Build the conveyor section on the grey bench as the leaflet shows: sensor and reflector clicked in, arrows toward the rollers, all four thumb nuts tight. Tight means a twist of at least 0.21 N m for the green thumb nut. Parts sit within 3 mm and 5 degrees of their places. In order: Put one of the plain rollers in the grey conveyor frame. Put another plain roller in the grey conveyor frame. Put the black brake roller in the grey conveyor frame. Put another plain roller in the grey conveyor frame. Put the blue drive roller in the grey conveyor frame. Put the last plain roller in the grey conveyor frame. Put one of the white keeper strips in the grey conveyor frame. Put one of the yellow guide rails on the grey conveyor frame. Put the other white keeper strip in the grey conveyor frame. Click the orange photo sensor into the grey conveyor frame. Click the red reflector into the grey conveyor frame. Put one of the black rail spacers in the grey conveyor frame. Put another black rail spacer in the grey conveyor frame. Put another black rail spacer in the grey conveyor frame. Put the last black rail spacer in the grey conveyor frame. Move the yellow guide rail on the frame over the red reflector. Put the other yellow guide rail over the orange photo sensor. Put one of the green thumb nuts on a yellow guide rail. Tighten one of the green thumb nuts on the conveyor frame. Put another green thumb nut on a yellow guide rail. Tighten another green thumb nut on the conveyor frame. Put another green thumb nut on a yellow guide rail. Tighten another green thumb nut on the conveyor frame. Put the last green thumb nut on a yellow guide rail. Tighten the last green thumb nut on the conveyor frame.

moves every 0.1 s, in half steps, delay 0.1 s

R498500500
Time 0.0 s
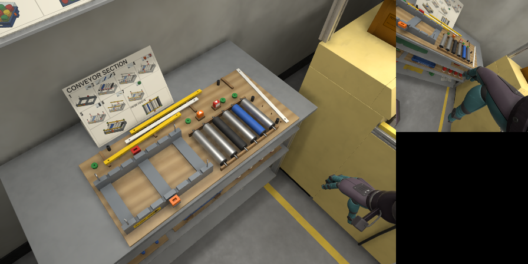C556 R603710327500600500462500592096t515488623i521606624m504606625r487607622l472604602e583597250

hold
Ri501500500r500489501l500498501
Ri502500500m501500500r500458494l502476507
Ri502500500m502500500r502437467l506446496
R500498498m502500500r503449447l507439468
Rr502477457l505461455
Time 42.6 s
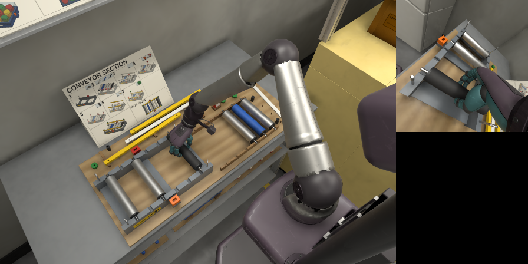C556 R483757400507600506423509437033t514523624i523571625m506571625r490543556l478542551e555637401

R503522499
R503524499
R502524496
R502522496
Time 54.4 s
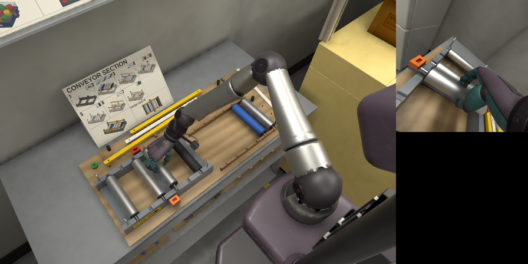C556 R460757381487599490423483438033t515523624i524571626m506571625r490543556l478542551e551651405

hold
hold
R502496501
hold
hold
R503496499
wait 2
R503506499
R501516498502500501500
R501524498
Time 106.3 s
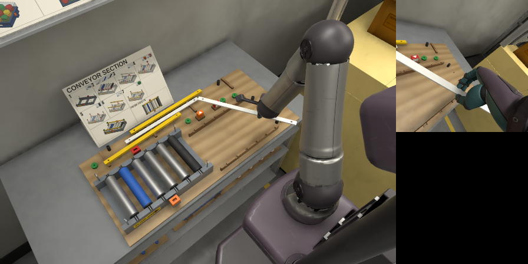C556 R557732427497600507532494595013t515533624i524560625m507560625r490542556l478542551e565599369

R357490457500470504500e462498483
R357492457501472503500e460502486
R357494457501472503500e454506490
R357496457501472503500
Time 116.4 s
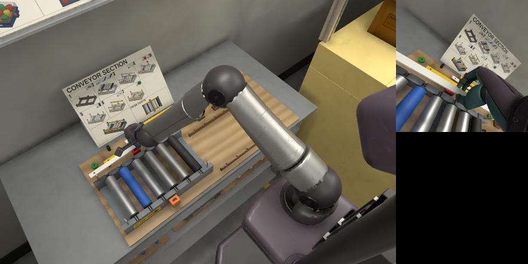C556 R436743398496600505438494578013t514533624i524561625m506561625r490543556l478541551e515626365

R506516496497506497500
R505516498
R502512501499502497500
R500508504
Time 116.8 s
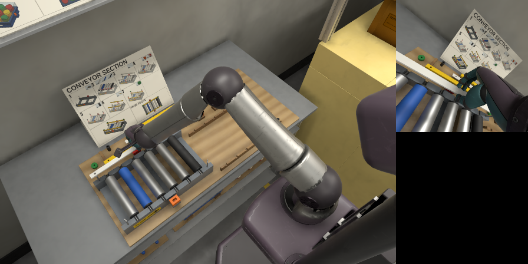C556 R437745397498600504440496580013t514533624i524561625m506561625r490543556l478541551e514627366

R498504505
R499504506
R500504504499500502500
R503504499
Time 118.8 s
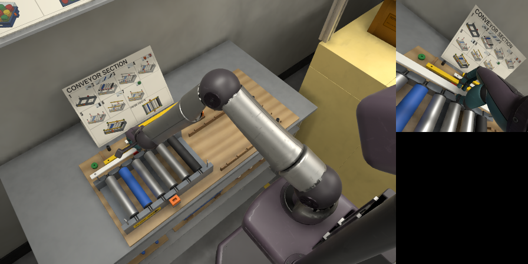C556 R437749398497600502440496580013t514533624i524561625m506561625r490543556l478541551e513630367

R503550499t503521492i498488496m500491497e499552502
R503552499e499556502
R503546499e502550501
Re502534501
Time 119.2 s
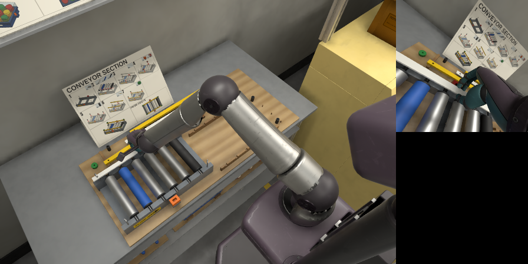C556 R437756398497600502440496580013t514534624i524561625m506562625r490543556l478541551e513636367

hold
hold
hold
hold
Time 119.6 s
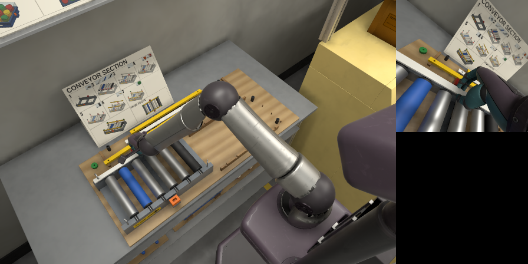C556 R437759398497600502440496580013t514534624i524561625m506562625r490543556l478541551e513640367

R503500499t502512497i499493498m500495498
Rt500501500i500499500m500499500
Rt500498500i500502500m500502500
Rt500497500i500504500m500504500
Rt500495500i500506500m500506500r500499502l500499502
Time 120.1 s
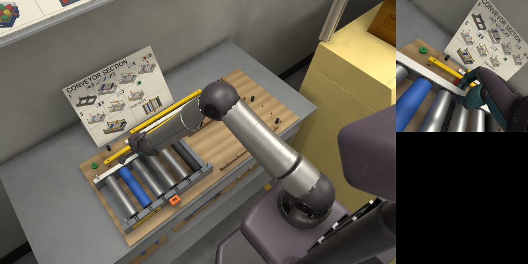C556 R437760398497600502440496580017t514531624i524562626m507563626r490543556l478541551e513641367

Ri500505500m500504500r500499504l500499503
Rt501497500
Rr500499506l501499505
R503496499
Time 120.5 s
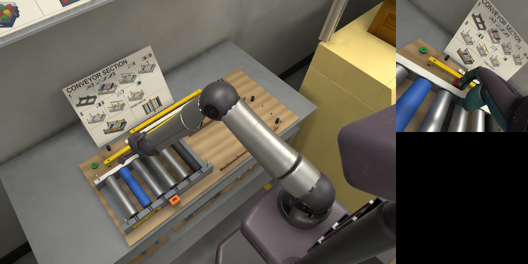C556 R437760398497600502440496580026t515527624i524568626m507568625r490541560l478540554e513641367

R503488499i500499500r500500504l500500503e500490500
R503470499r500500502l500500502e500474500
R504454500r500500502e500456500
R504444500e500446500
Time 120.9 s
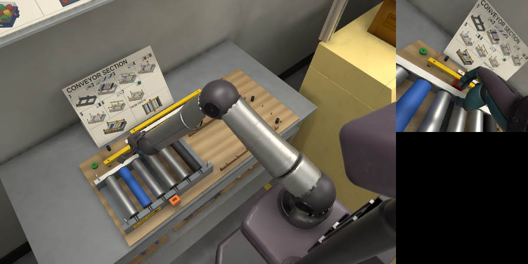C556 R437757398497600502440496580026t515527624i524567626m507568625r490541564l478540558e513639367

R504446500l501500501e497448501
R503458499e498460499
hold
hold
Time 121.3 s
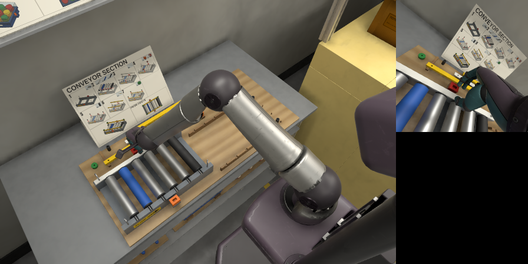C556 R437749398497600502440496580026t515527624i524567626m507568625r490541566l479539559e513631367

hold
R502496501499500502500
hold
hold
hold
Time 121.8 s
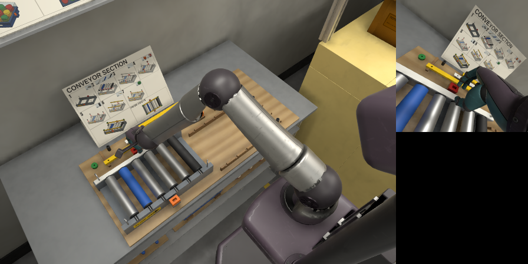C556 R437749398496600502440496580026t515527624i524567626m507568625r490541566l479539560e513630367

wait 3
R504478500
R504460502
R503458512500498500500
R504474526m500499500
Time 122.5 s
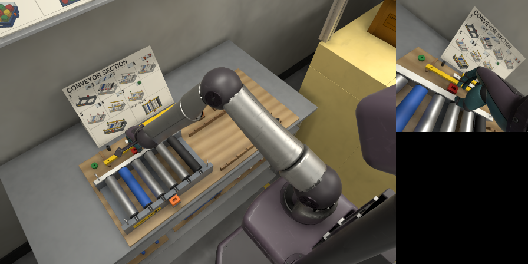C556 R436746398496600502440496580026t515527624i524567626m507568625r490541566l479539560e514628367

R504506553502496501500
R506536578502494501500
R508564598502494501500
R507580609502494501500t500501500i500499500m500499500
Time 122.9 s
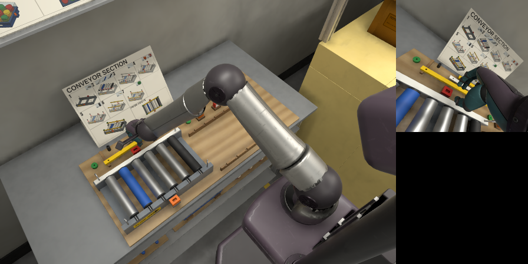C556 R437745405496600502438496579025t515527624i524567626m507567625r490541566l479539560e516629370

R507586604502494501500
R507586591504494502500
R507574562
R506560536
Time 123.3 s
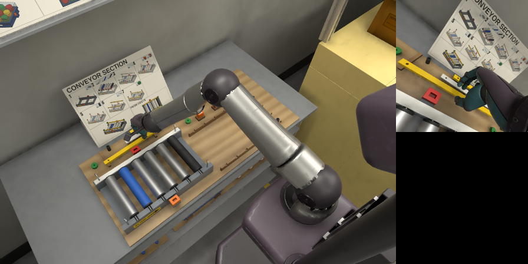C556 R437759421496600503436495577024t515528624i524566626m507566625r490541566l479539560e515642379

R504538515502498501500
hold
hold
hold
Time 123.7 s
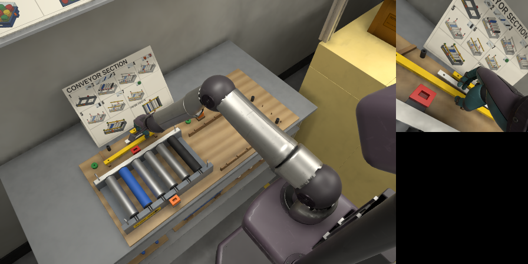C556 R438767426496600504435495576023t515528624i524566626m507566625r490541566l479539560e513650381

hold
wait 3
R503508499
R503520499
R503528499
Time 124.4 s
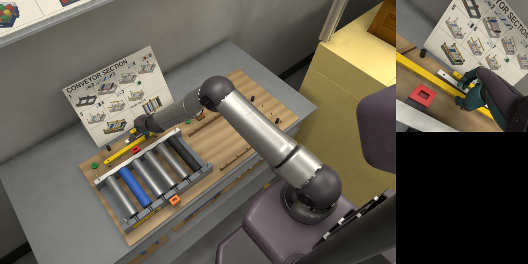C556 R437767426496600504435494576023t515528624i524566626m507566625r490541566l479539560e513650381

R503530499
R503520499
hold
hold
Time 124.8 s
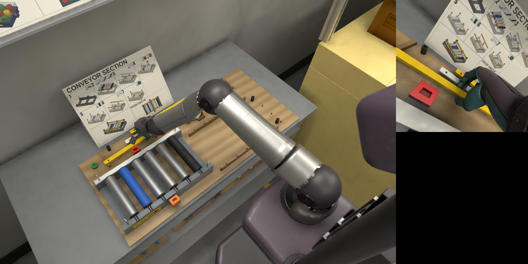C556 R437772426496600504435494576023t515528624i524566626m506566625r490541566l479539560e512654381

Rt500504500i500494500m500495500
hold
Rt500504500i500494500m500494500
Rt500504500i500498500m500495500
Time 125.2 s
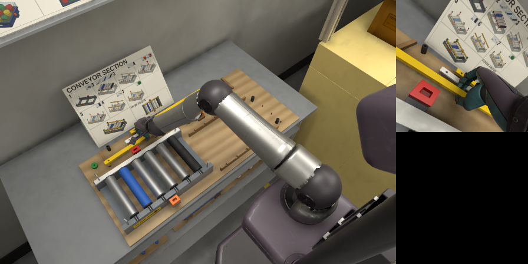C556 R437772426496600504435494576017t515530624i524562626m507562626r490541566l479539560e512654381

Rt500507498i499495498m500497498l500500499
Rt501516495i498491497m499494496r500500497l500500497
Rt502523491i498488495m499490494
Ri498489496m499491496r500500497
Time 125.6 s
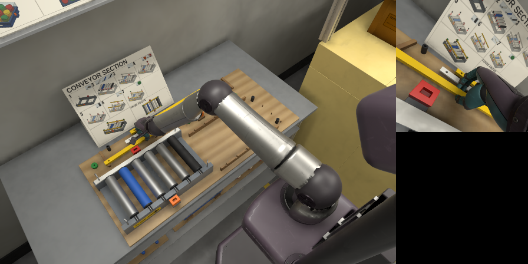C556 R437772426496600504435494576014t515532624i524560625m506560625r490541565l479539558e512654381

Ri498488496m499490496r500500497l501501498
Rl501501498
Rr500500497l501501498
Rm500489495r500501497l500500498
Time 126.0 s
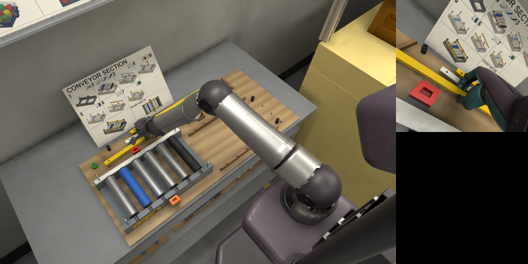C556 R437772426496600504435494576013t515533624i524560626m505560625r490541561l479540555e512654381

hold
R503496499r500501497l500500498
R503480499
R503462499
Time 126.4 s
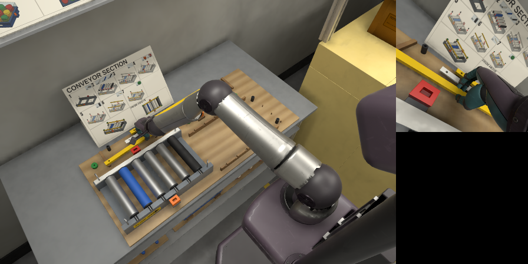C556 R437772426496600504435494576013t515533624i524560626m506560625r490542558l479541553e512654381

R503434497r500501499l500501499
R505412494
R509390484500502500500
R513376471
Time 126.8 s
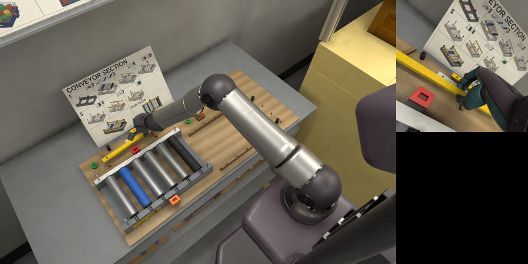C556 R437762426496600504435494576013t515533624i524560626m506560625r490542556l478542551e514648380

R521378446
R526392419500502500500
R533424394
R540456375501502498500
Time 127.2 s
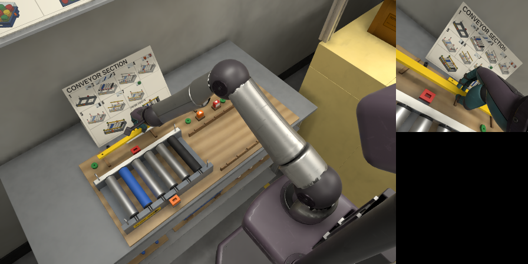C556 R440744417495600504436494576013t515533624i524560626m506560625r490543556l478542551e519631376

R542490365
R543512363500502500500
R541532367500502500500
R539548377
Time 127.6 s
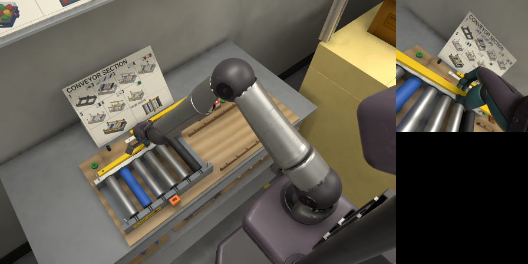C556 R446742396496600505437494577013t515533624i524560626m506560625r490543556l478542551e520621366

R529560408500502500500
R521568439
R512562470
R507550485
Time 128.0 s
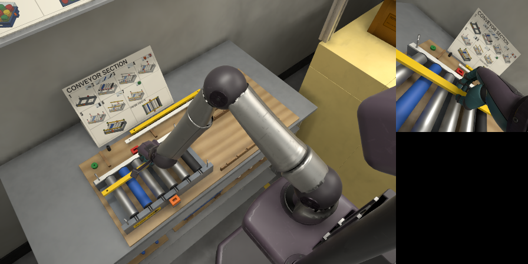C556 R450751382496600505438494578013t515533624i524560626m506560625r490543556l478542551e515623363

R505530494
hold
hold
hold
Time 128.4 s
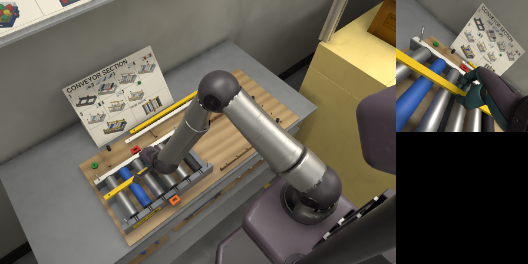C556 R450757381496600505438494578013t515533624i524560626m506560625r490543556l478542551e512628364

hold
R502500501t502511497i499494498m500495498
Rt501500500i500499500m500499500
Rt500498500i500502500m500502500
Rt500497500i500504500m500504500
Rt500495500i500508500m500506500r500499502l500499501
Rt500495500i500506500m500505500r500499504l500498504
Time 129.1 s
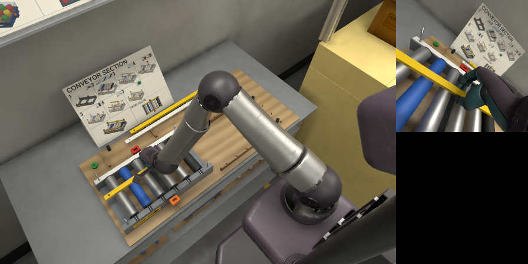C556 R450757381496600505437494578018t515530624i524562626m506562625r490543556l478542551e512628364

Rt500498500l500499503
Rr500499506l501499506
hold
Ri500499500r500499505l501499504
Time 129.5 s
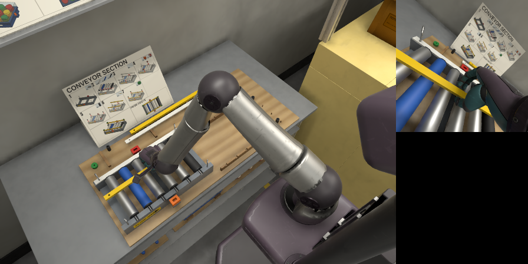C556 R450757381496600505437494578027t515526624i524568626m506567625r490541561l478540556e512628364

Rr500500502
Rr500500502
hold
hold
R503478499
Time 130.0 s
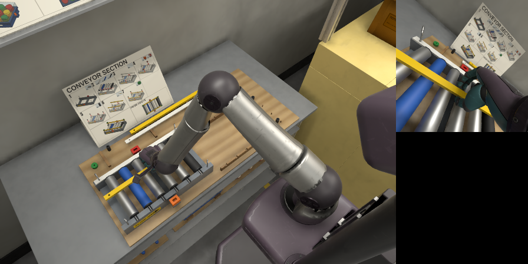C556 R450757381496600505437494578026t515526624i524567626m506567625r490540566l479539559e512628364

R502458501
R495442511
R487442525
R469460549
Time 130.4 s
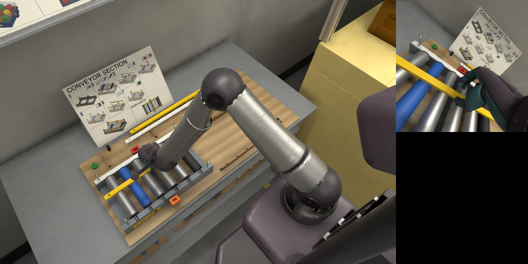C556 R450751382496600505438494578026t515526624i524567626m506567625r490540566l479539559e514625362

R451480572
R437500594
R428516604i500499500
R426528609t500501500m500499500
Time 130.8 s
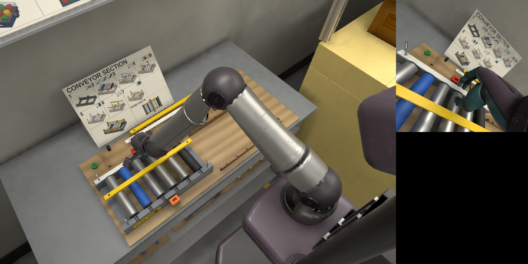C556 R442748393496600505438494578026t515526624i524567626m506567625r490540566l479539559e514625363

R426536609
R427542607
R430550604
R437562594
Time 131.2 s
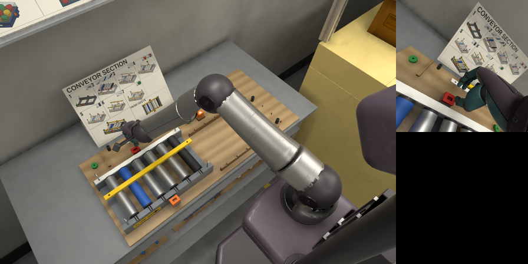C556 R429754410497600504437494578024t515527624i524566626m506566625r490540566l479539559e511638371

R447572581
R465570557
R483562532
R494540513
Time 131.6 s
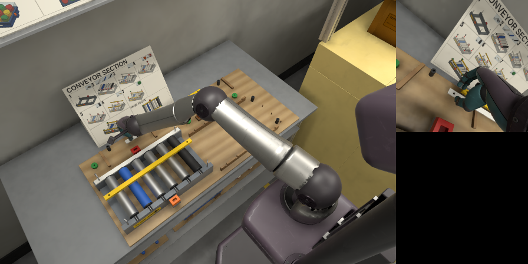C556 R421765422497600504437494578024t515527624i524566626m506566625r490540566l479539559e509658379

hold
hold
hold
R504500500
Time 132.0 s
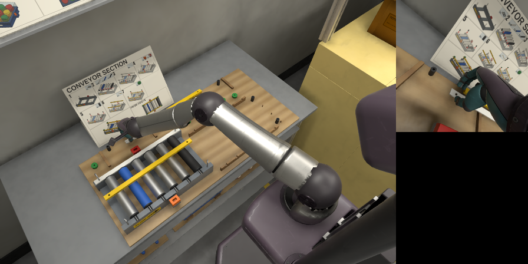C556 R420769423496600505437494578024t515527624i524566626m506566625r490540566l479539559e508664379

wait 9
R505508498
R507518499
R507524499
R505524498
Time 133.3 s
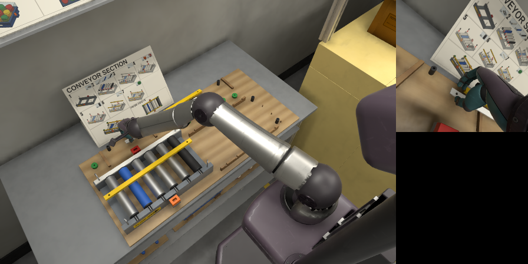C556 R420770423496600505437494578024t515527624i524566626m506566625r490540566l479539559e508665379

hold
hold
hold
Rt500504500i500494500m500495500
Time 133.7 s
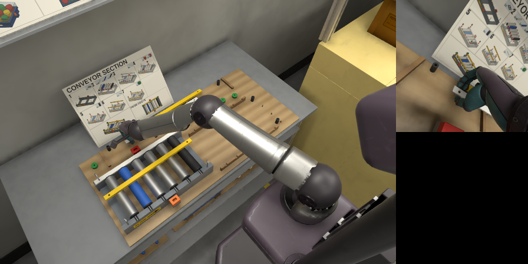C556 R421774423496600505437494578024t515527624i524566626m506566625r490540566l479539559e507667379

hold
Rt500504500i500494500m500495500
Rt500504500m500496500
Rt500503499i499497499m500499499r500500499
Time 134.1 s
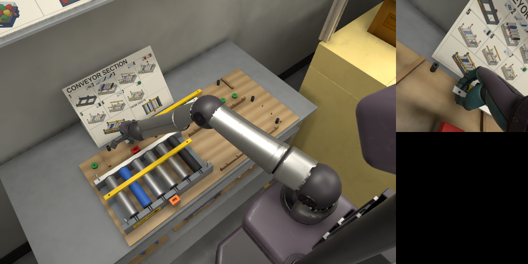C556 R421774423496600505437494578016t515530624i524561626m506562625r490540566l479539559e507667379

Rt501510497i499494498m500497498r500500497l500501498
Rt502516495i498492497m500494497l500500497
Rt502516495i499492497r500500497
Rt501516495i499490497m499492497r500500497l501500498
Rl501501498
Rr500500497l501501498
